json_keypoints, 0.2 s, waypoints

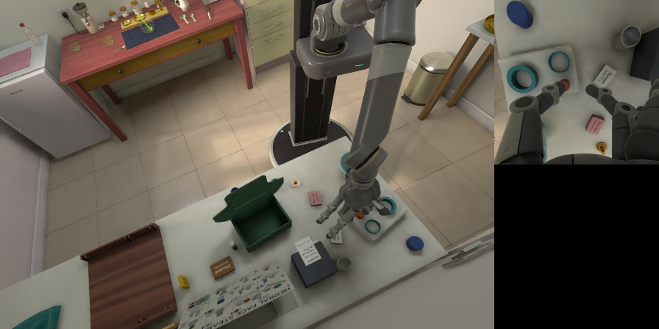R 710 -93 103, 20 6 -98, 24 -97 -1, 37, tips 0 -33 179, 30 125 157, 0 27 178, -30 123 158. Base. Camera 974 -385 951, -54 -5 -84, 15 98 -15
{"arm": {"points": [685.4, -101.3, 220.2, 702.6, -65.8, 103.3, 716.6, -121.1, 102.5], "thumb": [0.0, -33.1, 178.6], "index": [30.3, 124.6, 156.7], "middle": [0.0, 27.2, 177.9], "ring": [-30.3, 123.3, 158.3]}, "base": [0.0, 0.0, 0.000]}

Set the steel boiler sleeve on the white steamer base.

{"arm": {"points": [691.2, -101.2, 234.8, 716.9, -69.4, 117.8, 723.5, -130.5, 118.8], "thumb": [0.0, -36.9, 176.0], "index": [30.3, 124.8, 157.4], "middle": [0.0, 34.2, 177.9], "ring": [-30.3, 125.0, 156.7]}, "base": [-0.3, 0.0, 0.000]}
